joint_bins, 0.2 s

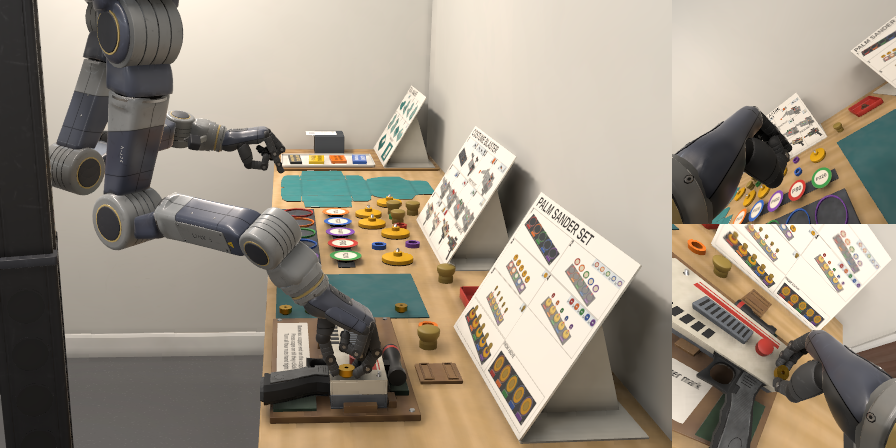R joints 65 -7 -11 97 25 -64 -49, 341 -414 61, -1 0 -100, 98 -20 -1, 16, tips 15 31 124, 23 61 124, 6 63 125, -10 42 57, -22 41 52. L joints 26 -20 16 112 78 -58 -78, 410 275 219, 62 -16 -76, -74 20 -65, 0, tips 21 -44 80, 17 -48 125, 6 -44 74, -10 -40 66, -22 -39 59. Torso joints 796. Base. Camera -36 -1525 614, 30 92 -27, 95 -30 1

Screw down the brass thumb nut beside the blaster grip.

140 111 100 138 70 159 220 3 128 128 128 128 128 128 128 128 128 128 129 127 128 128 128 128 128 128 128 128 128 128 0 128 128 128 128 128 128 128 128 128 128 128 128 128 128 128 128 128 128 128
